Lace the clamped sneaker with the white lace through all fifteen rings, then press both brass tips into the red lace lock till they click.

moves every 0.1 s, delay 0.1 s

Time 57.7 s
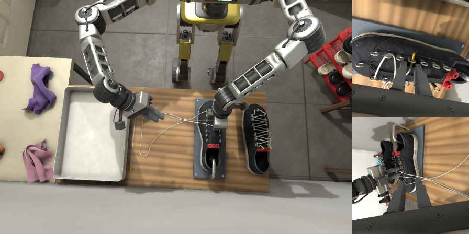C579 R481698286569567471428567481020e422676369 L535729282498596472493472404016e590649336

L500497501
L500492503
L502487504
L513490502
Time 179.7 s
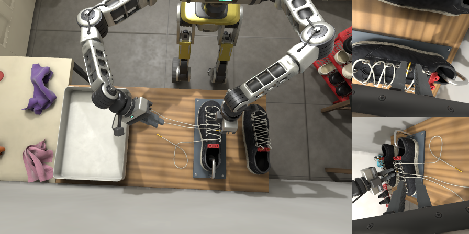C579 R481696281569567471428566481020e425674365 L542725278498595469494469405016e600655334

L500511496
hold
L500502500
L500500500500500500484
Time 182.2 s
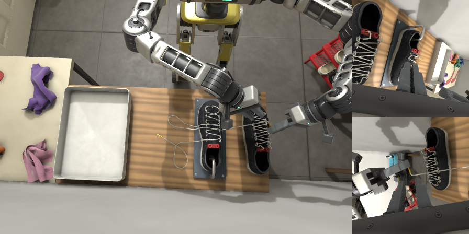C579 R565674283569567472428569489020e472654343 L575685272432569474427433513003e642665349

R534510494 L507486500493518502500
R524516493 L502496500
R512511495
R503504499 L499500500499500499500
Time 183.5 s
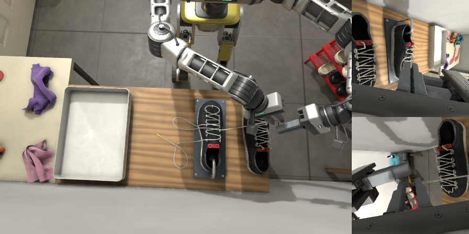C579 R579683279569567472429569489020e486658340 L577681271428567481431434529003e640666347

R502502499
hold
hold
R500500500500500500480
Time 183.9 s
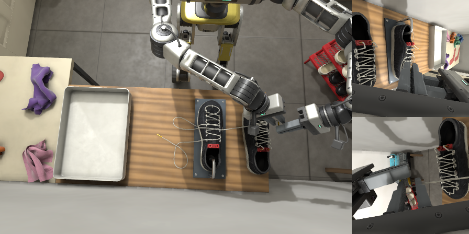C579 R580683279569567472429569489020e487659340 L577681272428567481431434529003e640666347

hold
hold
hold
hold
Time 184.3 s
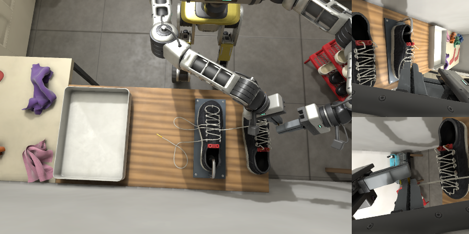C579 R580683279569567472429569489003e487659340 L577681272428566481431434529003e640666347

hold
hold
L500500500500500500511
hold
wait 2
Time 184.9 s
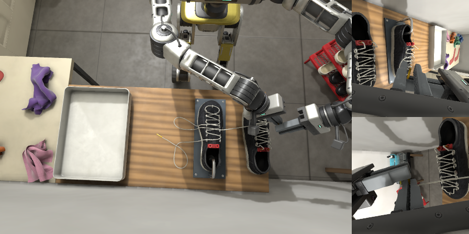C579 R580683279569567472429569489003e487659340 L577681272428566481431433529014e640666347

L502499500500500500506
L513495502500499498500
R498501500501501501500 L524492504500498495500
R490511501505509510500 L519509499500496490500
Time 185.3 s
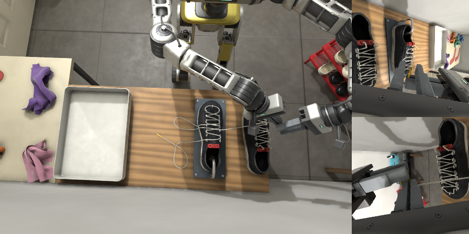C579 R579683279569567472428569489003e487658340 L581680272430568480429435528020e642665349

R479524500511519520500 L506532493500495486500e499496501
R475529499514527522500 L499537491499495486500
R474529498514531519500 L499528493499496489500
R475529499513534514500 L500516497500498494500
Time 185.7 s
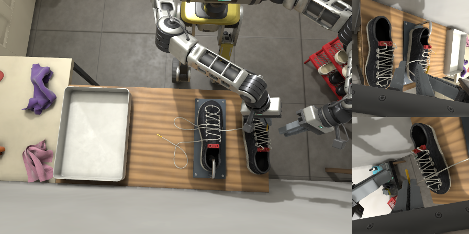C579 R571693279539586468415547524003e496653343 L584691269445580475417450524020e641664348

R476528498511537510500 L500506499
R477528497508539506500e517502503
R478528497506539502500e510503501
R478526496505539498500
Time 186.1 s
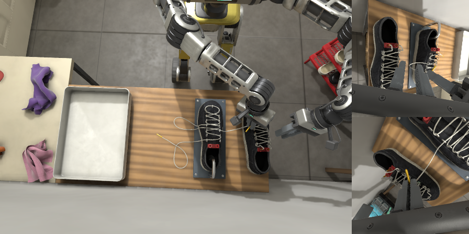C579 R560706278509595469439530573003e502654344 L584694269448581474415453523020e641664348

R478526495504539496500
R476524495502538494500
R475521496501536492500
R469516497500523494500
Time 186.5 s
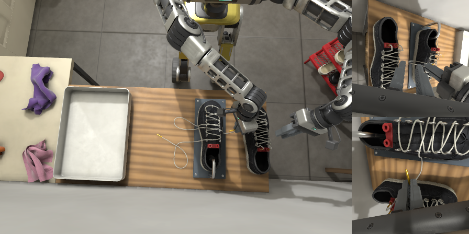C579 R550717276499596471492529595003e499656343 L584694269448581474415453523020e641664348

R464513498500508498500
R469511498
R479512497
R490508493
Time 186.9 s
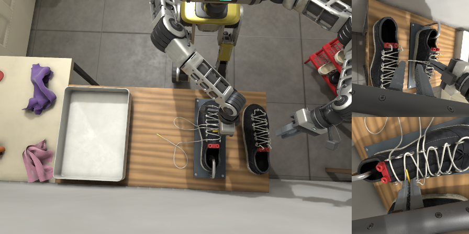C579 R536723276498596471506529596003e488654342 L584694269448581474415453523020e641664348

R497503490
R500500493
hold
R500499499
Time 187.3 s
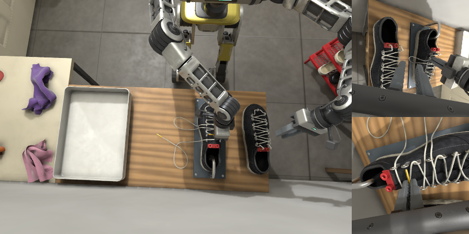C579 R534724273498596471506529596003e488656341 L584694269448581474415453523020e641664348

hold
hold
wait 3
R500502500
R498503499
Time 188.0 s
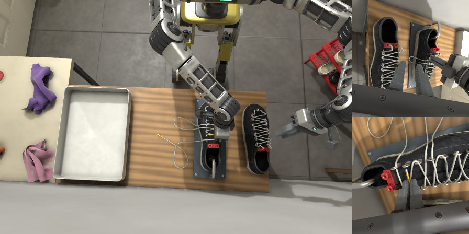C579 R534725273498596471506529596003e489657341 L584694269448581474415453523020e641664348

R494503499
R491502500
R489501500
R489501500
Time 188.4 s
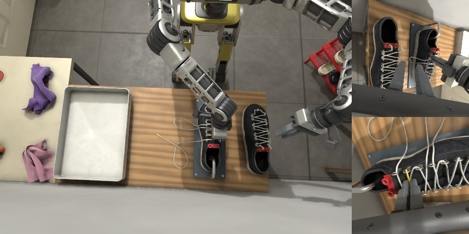C579 R531726273498596471506529596003e486656341 L584694269448581474415453523020e641664348

R493501500
R498501500500500500513
R500500500
R500499500
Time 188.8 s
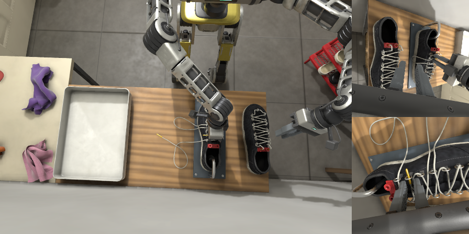C579 R529726273498596471506529596016e484656341 L584694269448581474415453523020e641664348

R500498500
R500497501
R500492503
R498488504
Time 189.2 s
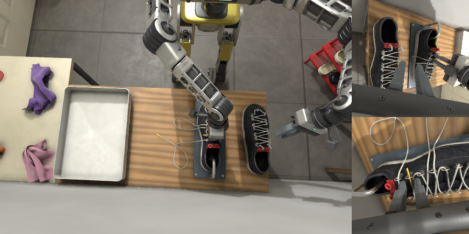C579 R529724273498596471506529596016e484655341 L584694269448581474415453523020e641664348

R487491503
R477497502
R482500500
R493500500
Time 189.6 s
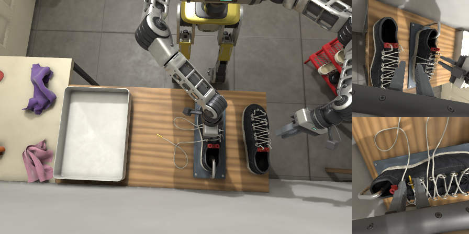C579 R522722274499596471506529596016e477652343 L583694269448581474415453523020e641664348

hold
hold
R499505499
R499510498
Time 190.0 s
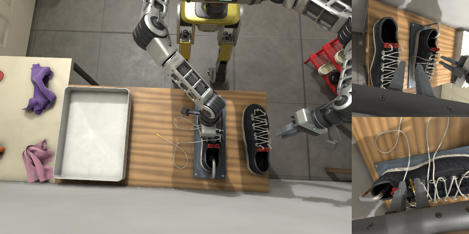C579 R522722274498596471506529596016e477652343 L584694269448581474415453523020e641664348

R499512497
R500511497
R500507498
hold
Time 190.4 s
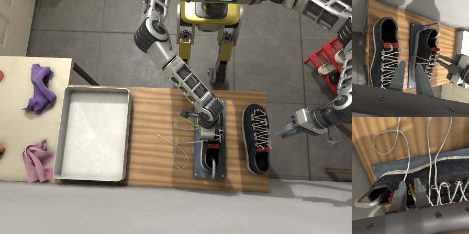C579 R522727273498596471506529596016e478655342 L584694269448581474415453523020e641664348

hold
R500500500500500500492
R500500500500500500492
R500500500500500500494
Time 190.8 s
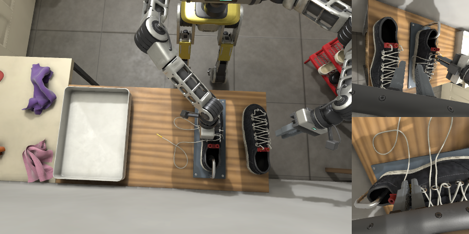C579 R522727273498596471506529596006e478655342 L584694269448581474415453523020e641664348

hold
hold
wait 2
R490498501
R480495501
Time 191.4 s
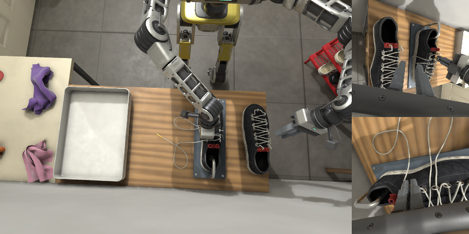C579 R520727273498596471506529596003e476654342 L584694269448581474415453523020e641664348

R473487501
R470478502499500502500
R466465505493497513500
R463454508486494525500e491464521
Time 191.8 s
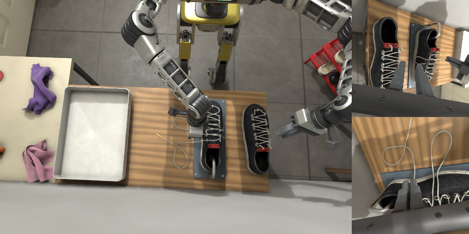C579 R507717275491594467502534594003e468646347 L584694269448581474415453523020e641664348

R462446511483492531500e488469522
R461442511481491533500e485475522
R460441510480491534500e481482521
R461441511481492533500e478486521
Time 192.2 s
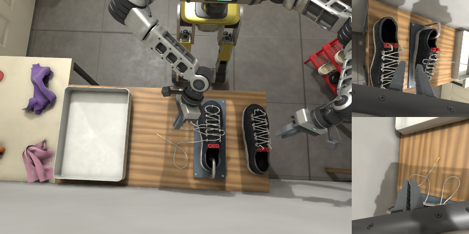C579 R490692280457568441468550580003e461635357 L584694269448581474415453523020e641664348

R460443511485495524500e470491522
R458445511490498514500e465493526
R454448511494501507500
R454449511497502503500
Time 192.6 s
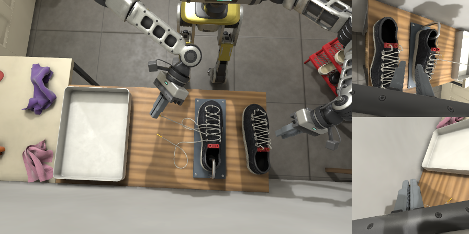C579 R471668285445544429452552570003e447631369 L584694269448581474415453523020e641664348

R454450511498502500500
R454450511497502500500e470507526
R454450511497503500500
R454451510497503500500e479510518
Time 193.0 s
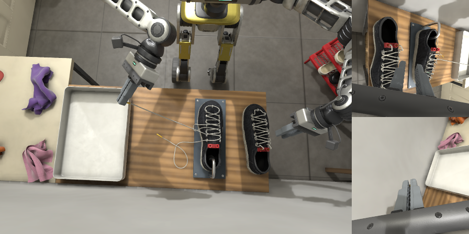C579 R451645291443542430454555570003e434633382 L584694269448581474415453523020e641664348

R454450511497502501500e483509516
R455452511497502501500e489504515
R462459509e494499512
R470466507498501501500e496501505
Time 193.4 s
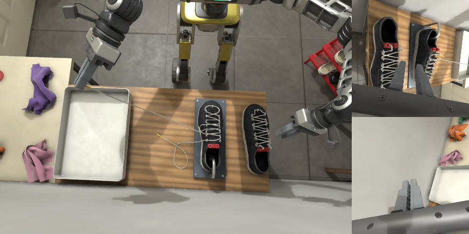C579 R432625296441539430455557569003e429635389 L584694269448581474415453523020e641664348

R474472506e497503500
R476475505500501500500
R478477505
R485482504501498500500
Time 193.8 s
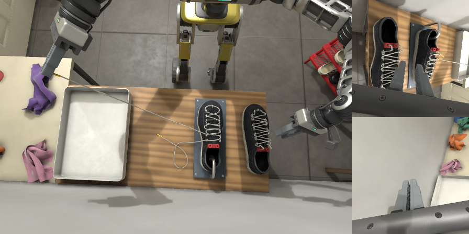C579 R421613299440539430456557569003e428635389 L584694269448581474415453523020e641664348

R502506498507491499500
R519531491514482498500
R531548486519475497500
R538556485522471497500
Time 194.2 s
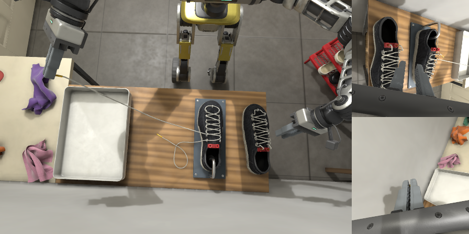C579 R427624296459554426441546566003e426638388 L584694269448581474415453523020e641664348

R540559486524469496500
R540559487524469496500e503509482
R541559487524470496500
R541558488524470496500 L497500500
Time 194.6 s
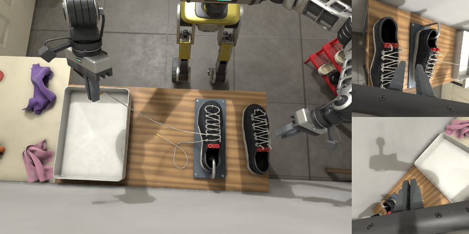C579 R445650289496580441416530546003e427643380 L584694269448581474415453523020e641664348

R541559488524469496500 L480500503500499500500
R542558489523469496500 L460501507501499500500
R543554490520471495500 L448501509501498500500
R545548490516475493500 L444500510501498501500
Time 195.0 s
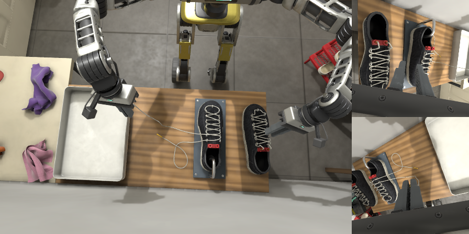C579 R464675284523594476404526513003e437650362 L569694272449582474414453520020e637662345

R546542489505482485500 L443500511501498501500
R546536489495490477500 L444500511502498501500
R544530490490494474500 L443499511502498501500e471489487
R546527490490495473500 L443500511501498501500e468487488
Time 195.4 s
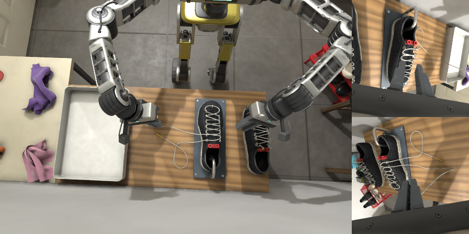C579 R484692278553583482415553493003e437663356 L544694277448582474414451516020e625658340

R548526489490495473500 L444501510
R546526489490495474500 L444501509501498501500
R539521491492496478500 L448506507
R529515494494497483500e506526494 L454512503501499500500
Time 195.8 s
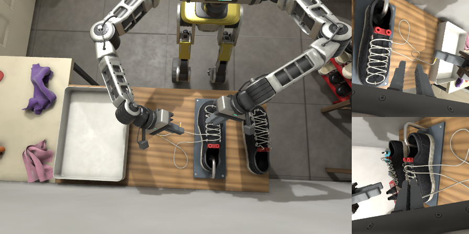C579 R504703274581555478441578478003e436680354 L519695282448582474414450514020e608655335

R516508497496499491500 L467519498
R505503499 L479521494
R500500500500500500500 L490514496
L497505498
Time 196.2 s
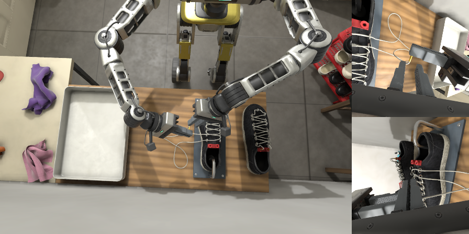C579 R508706273585547477448582474003e437683353 L509703281449582475414450513020e598658333

R500499500
hold
R500500500
hold
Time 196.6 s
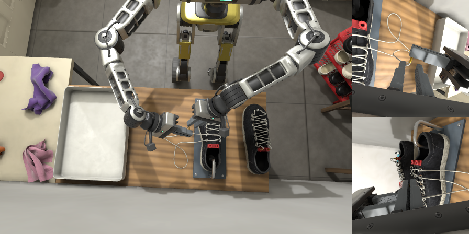C579 R508705273585547477448582474003e437683353 L509703281449582475414450513020e598659333

hold
hold
hold
hold
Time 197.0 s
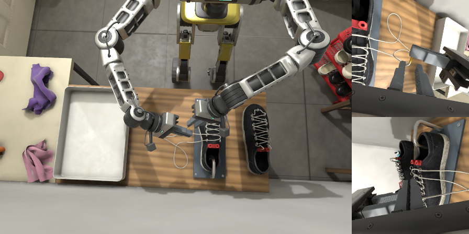C579 R508705273585547477448581474003e437683353 L509703281448582475414450513020e598659333

hold
hold
hold
hold
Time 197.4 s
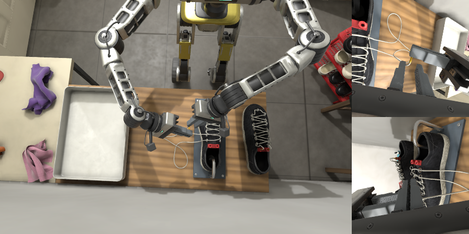C579 R508705273585547477448581474003e437683353 L509703281448582475414450513020e598659333

hold
L497507498498502499500
L494513497496505499500
L494511497497504499500
L496506497
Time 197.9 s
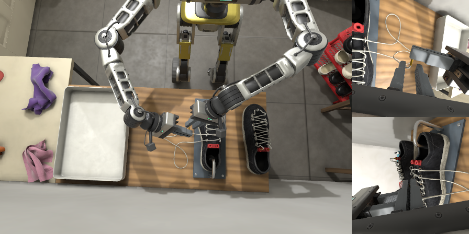C579 R508705273585547477448581475003e437683353 L507707280448582474414452519020e597661332

hold
hold
L500500500500500500480
hold
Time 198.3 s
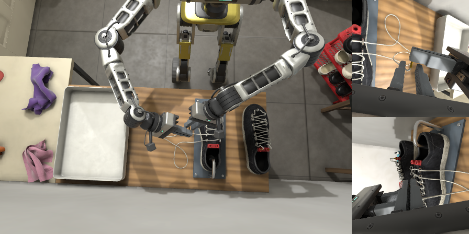C579 R508705273585547477448581474003e437683353 L506708279448582474414452519003e596661332

hold
hold
hold
hold
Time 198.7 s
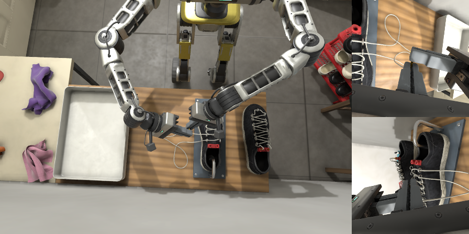C579 R508705273585547477448581474003e437683353 L506708279448582474414452519003e596661332

hold
R500500500500500500511
hold
hold
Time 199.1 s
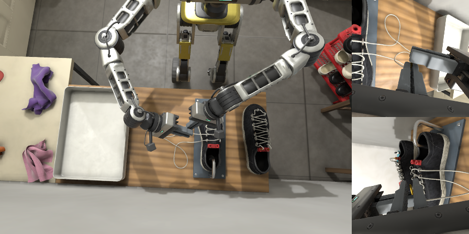C579 R508705273585547477448581475014e437683353 L506708279448582474414452519003e596661332

hold
R498499500500500500506
R482491502500500501500
R464481504500501503500 L500500500501499500500
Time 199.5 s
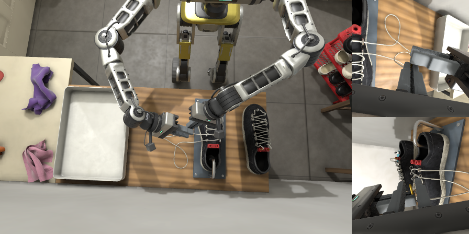C579 R505704273585548478447581475020e436682354 L506708279448582474414452519003e596661332

R453477500500503508500 L502503500504486501500
R451479493500505514500 L505507499507472502500
R458482491501505515500 L506508497509465502500
R467486492501505513500 L507508496510464502500
